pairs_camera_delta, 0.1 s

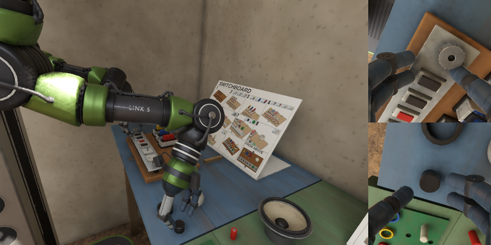R -11 216 440, -3 93 36, 63 -26 73, 34, tips 0 -26 146, 12 25 146, -12 25 146. L -219 37 828, -3 93 36, 62 -27 74, 36, tips 0 30 146, 12 -23 146, -12 -23 146. Base. Camera 1226, 3 -93 -36

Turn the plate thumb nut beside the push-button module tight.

R: position x=+0 y=+1 z=-2 rotation rx=+0.1 ry=+0.0 rz=+0.0 grip=-1 thumb thumb_x=+0 thumb_y=+1 thumb_z=+0 index index_x=+0 index_y=+0 index_z=+0 middle middle_x=+0 middle_y=+0 middle_z=+0 | L: position x=-24 y=+4 z=-14 rotation rx=+0.0 ry=+0.2 rz=+0.1 grip=-6 thumb thumb_x=+0 thumb_y=-6 thumb_z=-1 index index_x=+0 index_y=+0 index_z=+0 middle middle_x=+0 middle_y=+0 middle_z=+0 | base forward=+0 left=+0 turn_left=+0.0
